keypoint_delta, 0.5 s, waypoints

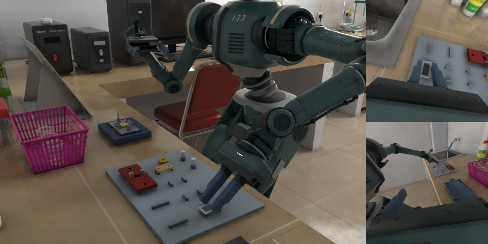R -116 206 1225, 41 20 -89, -90 -3 -43, 110. L 52 389 572, -66 63 -40, -52 0 85, 25. Base. Camera 421, 0 36 93, 100 1 0

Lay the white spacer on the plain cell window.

R500500499 L474440546502500495498500503 B500500500
